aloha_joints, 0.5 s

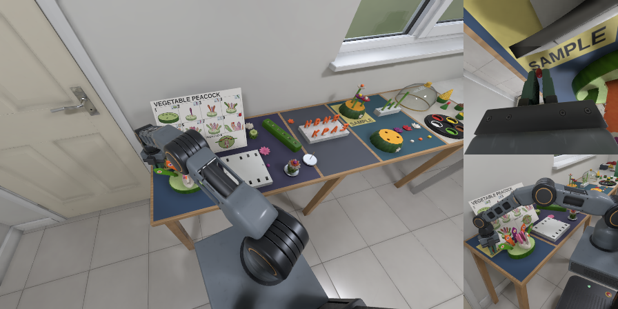R joints -24 68 53 7 64 48, 595 260 793, -12 6 -99, -45 -89 0, 10. Torso joints 474. Base. Head -24 52. Camera 9 136 1496, 57 -25 -78, -40 -92 0
[-0.420, 1.188, 0.925, 0.116, 1.118, 0.829, 0.11, 0.474, 0.000, 0.000, 0.000, -0.410, 0.900]

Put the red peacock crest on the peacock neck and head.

[-0.410, 0.882, 1.129, 0.105, 1.222, 0.780, 0.09, 0.474, 0.000, 0.000, 0.000, -0.408, 0.899]
